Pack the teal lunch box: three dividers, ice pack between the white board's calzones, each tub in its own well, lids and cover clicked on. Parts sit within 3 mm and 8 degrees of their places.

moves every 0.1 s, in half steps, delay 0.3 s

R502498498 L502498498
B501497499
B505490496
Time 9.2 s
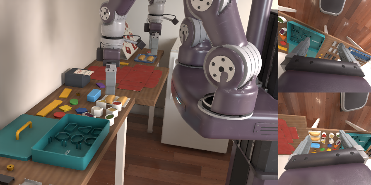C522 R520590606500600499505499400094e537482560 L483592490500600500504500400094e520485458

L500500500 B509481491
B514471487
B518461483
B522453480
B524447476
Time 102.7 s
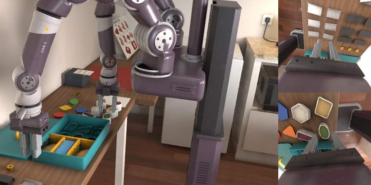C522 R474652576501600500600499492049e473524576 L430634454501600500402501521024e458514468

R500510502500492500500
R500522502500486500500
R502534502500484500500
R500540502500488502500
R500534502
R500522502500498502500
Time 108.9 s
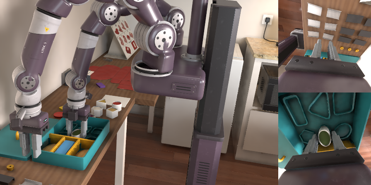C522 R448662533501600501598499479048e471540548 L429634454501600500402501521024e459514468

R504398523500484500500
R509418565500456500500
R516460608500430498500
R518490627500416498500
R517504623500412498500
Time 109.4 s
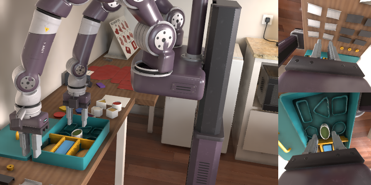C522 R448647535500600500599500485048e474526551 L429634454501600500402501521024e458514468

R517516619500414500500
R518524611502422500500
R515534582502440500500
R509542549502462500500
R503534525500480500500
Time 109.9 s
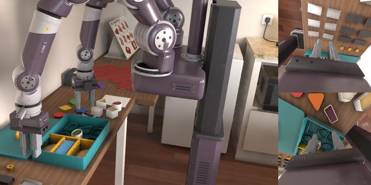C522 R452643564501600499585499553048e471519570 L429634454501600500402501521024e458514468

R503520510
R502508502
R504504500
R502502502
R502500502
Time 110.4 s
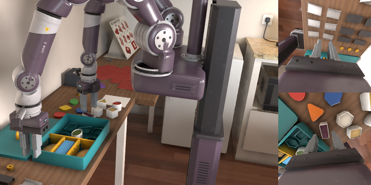C522 R454651576502600500564499577048e467525579 L429634454501600500402501521024e459514468

hold
hold
R502508502500500502494
R502520502
R502534502
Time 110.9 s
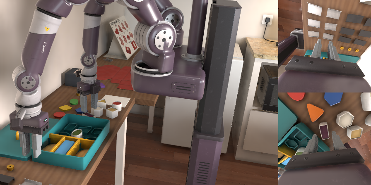C522 R454652576502600500564499577048e467526578 L430634454501600500402501521024e459514468

R500542502500502500500
R502536502
R502522502
R502510502
hold
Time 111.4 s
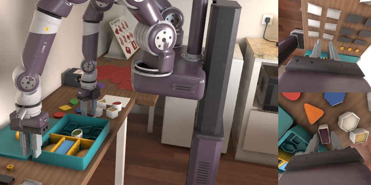C522 R453660576502600500565499576042e465532578 L430634454501600500402501521024e459514468

R502500500
R502500500
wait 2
R502498502500500500460
R502498502500500500460
R502498500500500502470
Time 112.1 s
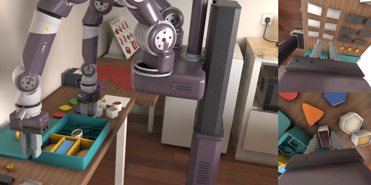C522 R453662576501600500565499576042e464536578 L430634454501600500402501521024e459514468

R502498500
R502496502
R502480502
R502456500
R500418500500504500500
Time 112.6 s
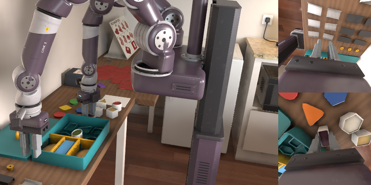C522 R453662576501600500565500576029e464536578 L430634454501600500402501521024e459514468

R496396496500514498500
R483414474500540498500
R465450450500568498500
R454480441500584498500
R452496440500586500500
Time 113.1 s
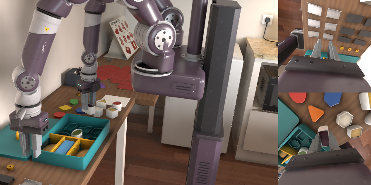C522 R453647576500600500568500573029e468521578 L430634454501600500402501521024e459514468

R456508443500582502500
R462516447498576502500
R474526463498560502500
R484532478498542502500
R495528491500522502500
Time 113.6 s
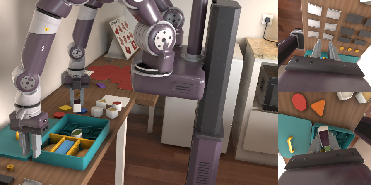C522 R442642562501600501599499513029e468520569 L429634454501600500402501521024e458514468

R500518498500508500500
R502508502
hold
hold
hold
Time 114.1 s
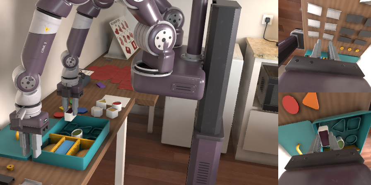C522 R437649556501600501598499480029e466528565 L429634454501600500402501521024e459514468

hold
R502510500
R502522500500502502500
R504532500
R502534500498502502500
R502530500
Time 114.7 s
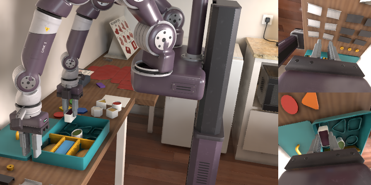C522 R437651556501600501598499480029e466530565 L430634454501600500402501521024e459514468

R502524500
R502518500500500500500
R502514500
R502512502
R502510502
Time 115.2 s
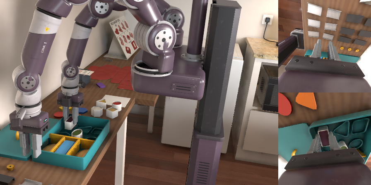C522 R438659556501600500598499478029e464537565 L430634454501600500402501521024e459514468

hold
hold
R502502500502500500511
hold
hold
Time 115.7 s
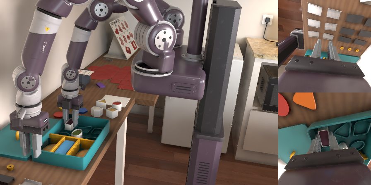C522 R438662556501600500598499478029e464540565 L430633454501600500402501521024e459514468

hold
R502498502
R502482502
R502458502
R506420505
R512398515500502500500
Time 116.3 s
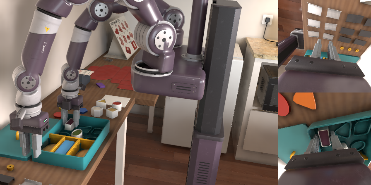C522 R437662556500600500598500478040e464540565 L430634454501600500402501521024e459514468

R532418554500506500500
R556456597500510498500
R569486620500514498500
R571504624500516498500
R569516618500514498500
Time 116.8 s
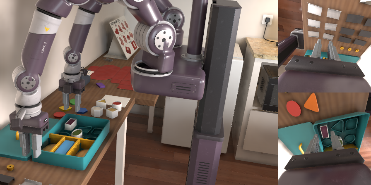C522 R440644560500600500597500477040e468522569 L430634454501600500402501521024e459514468

R563526606500512498500
R546534575502508500500
R527540543502506500500e500538534 Le498500500
R514532520e502534514 Le496500500
R507520507
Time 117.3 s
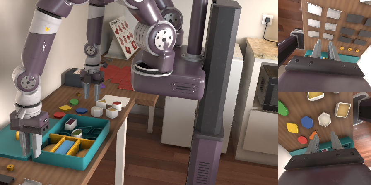C522 R457645589501600499594499465040e470519590 L430633454501600500402501521024e458514468

R502508502
R502504500
hold
R502500502
hold
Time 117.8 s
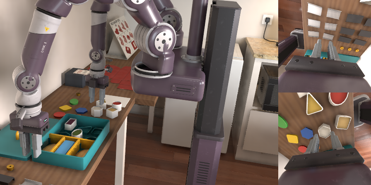C522 R460652595501600500593499463040e470525594 L430634454501600500402501521024e458514468

hold
hold
R502498500500500500516
hold
hold
hold
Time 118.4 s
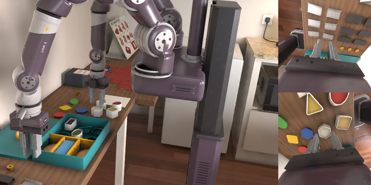C522 R460652595501600500593499463040e470525594 L430634454501600500402501521024e458514468

R504506502
R504516502
R504528502
R502538502
R502538502
R502526500
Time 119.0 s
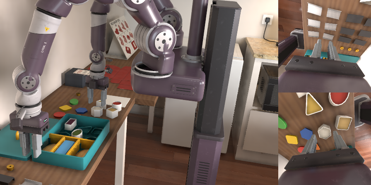C522 R460654595501600500593499463056e469527594 L430634454501600500402501521024e458514468

R502514500
R502506500
R502504502
hold
hold
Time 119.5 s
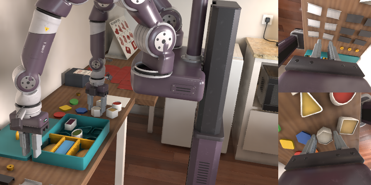C522 R460662595501600500593499463056e467535595 L429634454501600500402501521024e458514468

R502498500
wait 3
R502498500500500500460
R502498500500500500460
R502498502500500500460
R502500502500500500490
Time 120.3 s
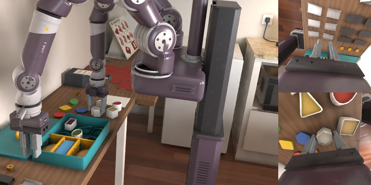C522 R460662595501600500593499463056e467535595 L430634454501600500402501521024e458514468

R502490500500500500490
R502474500500500500490e514478498
R502446500e530452497
R502414502e541424496 Le500500500
R494404483500506500500
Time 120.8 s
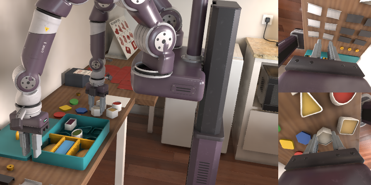C522 R460661595501600500593499463045e468535595 L430634454501600500402501521024e458514468

R479416449500518500500
R463444415500532498500
R452472392498542498500
R447492381498548500500
R447500377498552502500
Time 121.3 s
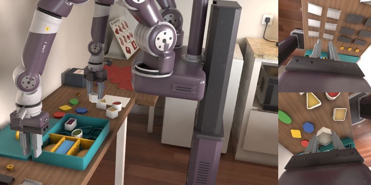C522 R457641589500600501589500455045e476518590 L430633454501600500402501521024e458514468

R449504378498556502500
R449506380496556502500
R450510384496550502500
R454518392498542502500
R465526416498534502500
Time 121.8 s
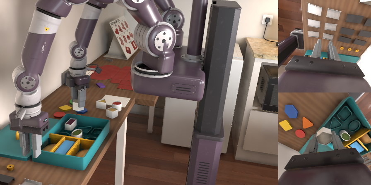C522 R443640558501600502560501420045e474520570 L429634454501600500402501521024e458514468

R478534445498522502500
R491534473498512502500
R497524492
R500514500
hold
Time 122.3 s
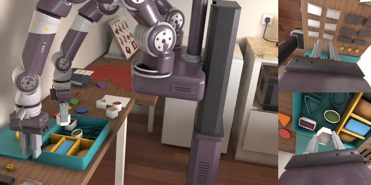C522 R434647537501600501533501406045e471532556 L429634454501600500402501521024e458514468

R504502500
hold
hold
R502498502
hold
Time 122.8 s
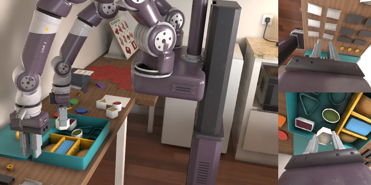C522 R433650536500600500532500405045e470536555 L430634454501600500402501521024e458514468

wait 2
R502508502500502500500
R502520502
R500530502
R500532500
R502530500
R502522500
R502518502
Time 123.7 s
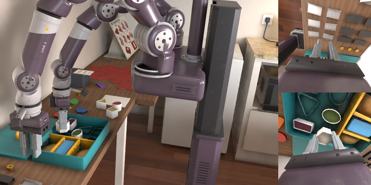C522 R433654536501600501531500405045e469540555 L430634454501600500402501521024e458514468

R502514502
R502512502
R502508502
R502504500
R502500500
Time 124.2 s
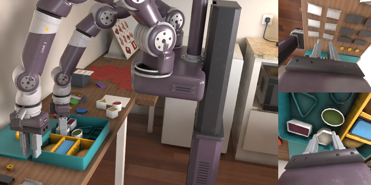C522 R433661536501600501531500405045e468545555 L430634454501600500402501521024e458514468

hold
hold
R502500500500500500510
R502500500500500500506
hold
hold
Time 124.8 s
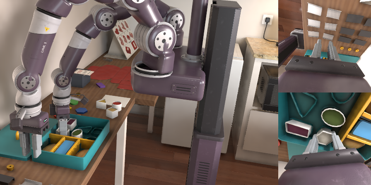C522 R433662537501600501531500405045e468547555 L430634454501600500402501521024e458514468

R502488502
R502472502
R504444504
R505414507500498500500
R514410534500494500500
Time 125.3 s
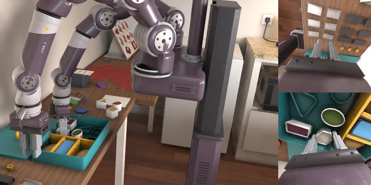C522 R433661536501600500531500405051e468546555 L429634454501600500402501521024e458514468

R532436578500490500500
R546466612500486498500
R550486626500482498500
R552498628502480498500
R552502628502480498500
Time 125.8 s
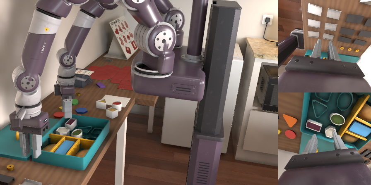C522 R437643547500600500536500407051e471528560 L430634454501600500402501521024e458514468

R554502627502478498500
R554502629502478500500
R554504629502478500500
R554504629502478498500
R551510624502480498500
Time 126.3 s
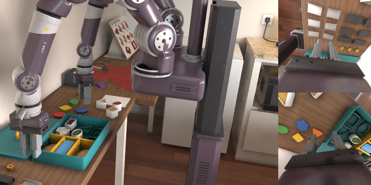C522 R450643579501600499553499415051e473519580 L430634454501600500402501521024e458514468

R548516616502484500500
R538526593502488500500
R528534559502492498500
R515534530
R507524511502498500500
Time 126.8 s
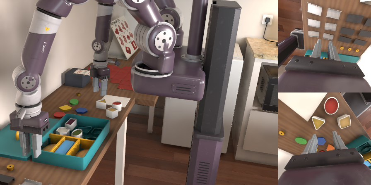C522 R462645610500600499566499425051e476519604 L430633454501600500402501521024e458514468

R502512504
R502506500
hold
hold
hold
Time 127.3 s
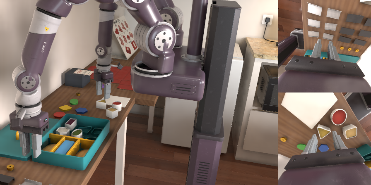C522 R465652615501600500568499427051e476525611 L429634454501600500402501521024e458514468

hold
R502510502500500500507
R502520502e502524502 Le498500500
R502534502e502536502 Le496500500
R502540502e500540502 Le496500500
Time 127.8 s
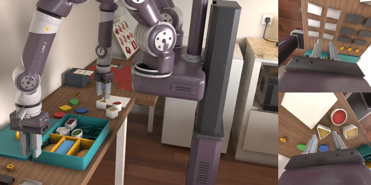C522 R465652615501600500569499427055e476526611 L430633454501600500402501521024e458514468

R502532500e498534502 Le496500500
R502520500e502522500 Le496500500
R502510500e504514498 Le496500500
R502504500e506508499 Le496500500
Re504504498
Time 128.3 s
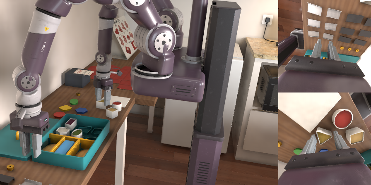C522 R465661616501600500569499427058e476534611 L430633454501600500402501521024e458514468

R500500500
hold
hold
hold
R504498500500500500460
R504498500500500500460
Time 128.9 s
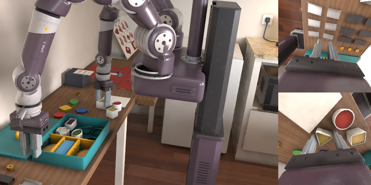C522 R465662615501600500569499427058e477536611 L430634454501600500402501521024e457513467

R502500502500500502460
R502500502500500502490
R502490500500500500490
R502474500500500500490
R500446500
R502416500
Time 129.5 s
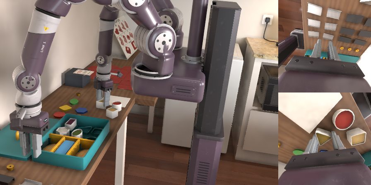C522 R465662616500600500569500427046e477536611 L430633454501600500402501521024e457513467

R498406478498504498500
R493420439498510498500
R485448402498516498500
R481474381498522500500
R480492371498524500500
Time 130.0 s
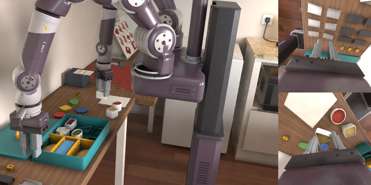C522 R465647614500600500568500426046e481521608 L430633454501600500402501521024e457513467

R478498367498526500500
R480502367498528500500
R482504367496528502500
R482508373496524502500
R485514384496520500500
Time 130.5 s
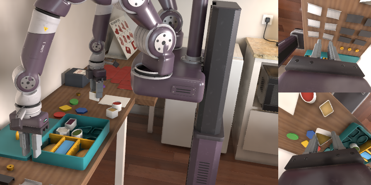C522 R459640585501600502552501415046e480515585 L429634454501600500402501521024e457513467

R488524408496516500500
R492534441498512502500
R497534472498506502500
R499522490
R502512498
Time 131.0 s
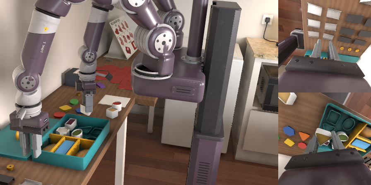C522 R454643555501600501534501406046e478521565 L430634454501600500402501521024e457513467

R504506500
R502502500
hold
hold
hold
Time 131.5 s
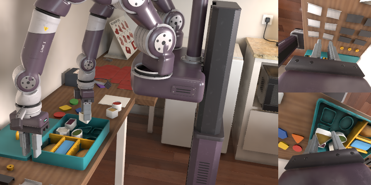C522 R454649551500600500532500405046e477527562 L430633454501600500402501521024e457513467

R500508502500502500500
R500520502
R500532500
R500538500
R502532500
R502522502
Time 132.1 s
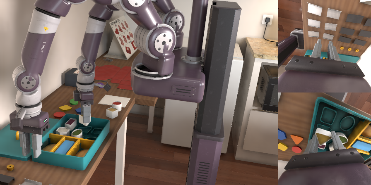C522 R454652551501600500531500405046e476529562 L430634454501600500402501521024e457513467

R502518502
R502516502
R500514502
R500510502
hold
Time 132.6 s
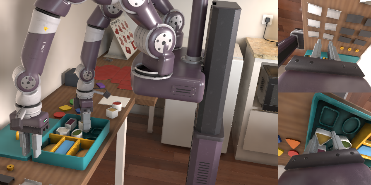C522 R454660551501600500531500405046e474536561 L430633454501600500402501521024e457513467

hold
R502498502500500500500
hold
hold
hold
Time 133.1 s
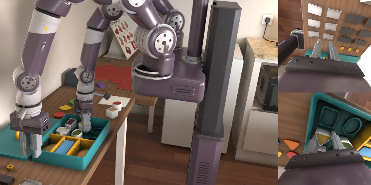C522 R454661551501600500531500405046e474538561 L430634454501600500402501521024e457513467

hold
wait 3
R502498502500500500511
hold
hold
R502490500500500502500
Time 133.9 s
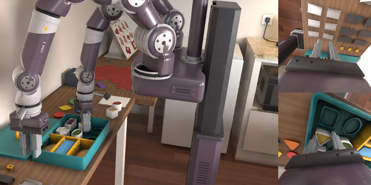C522 R454661551501600500531500405046e474538561 L430634454501600500402501521024e457513467

R502476500
R502448502
R504416504
R517412532500498500500
R536436574500494500500
